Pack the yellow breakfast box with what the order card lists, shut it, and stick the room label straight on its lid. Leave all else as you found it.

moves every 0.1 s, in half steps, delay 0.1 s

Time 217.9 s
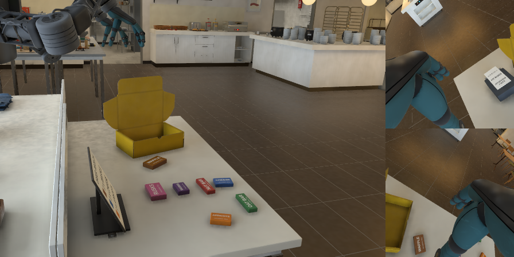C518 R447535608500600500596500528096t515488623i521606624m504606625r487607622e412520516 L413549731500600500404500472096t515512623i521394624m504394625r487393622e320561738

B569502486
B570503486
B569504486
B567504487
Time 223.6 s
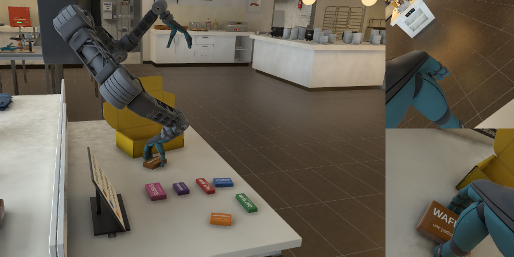C518 R466655598500600500418500557063t515508624i521587626m504586625r488586622e447561524 L485549742500600500402500480096t515512623i521394624m504394625r487393622e398561758

Rt500504500i500496500m500495500r500495500e506494501
Rt500504500i500496500m500495500r500495500
Rt500504500i500495500m500495500r500495500
Rt500504500i500495500m500495500r500495500
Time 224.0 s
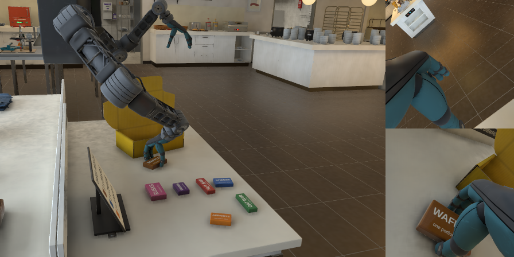C518 R466655598500600500418500557055t515512625i521583626m504581625r488581622e448560524 L485549742500600500402500480096t515512623i521394624m504394625r487393622e398561758

Rt500499500i500495500m500495500r500499500
Ri500495500m500501500
Ri500495500m500501500r500501500
Rt500502500i500499500m500499500r500499500
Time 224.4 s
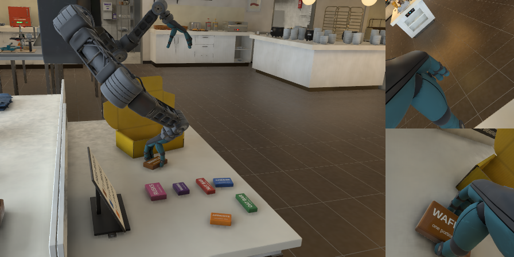C518 R466655598500600500418500557055t515510625i521579626m504580625r488580622e448560524 L485549742500600500402500480096t515512623i521394624m504394625r487393622e398561758

Rt500508500i500497500m500497500
Rt500512499i500495499m500496499
Rt501513499i500494499r500498500
Ri500492499m500495499
R500498500
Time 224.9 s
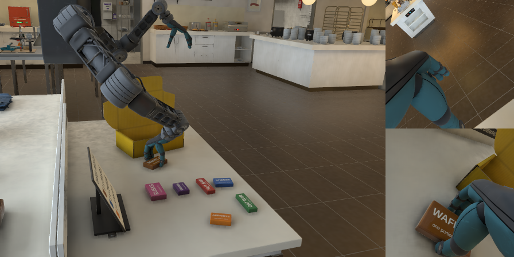C518 R466655598500600500418500557052t515512625i521579625m504579625r488579622e448560524 L485549742500600500402500480096t515512623i521394624m504394625r487393622e398561758

R500490500t500512499r500498499
R500476500
R501456506500502500500
R497436512500506498500
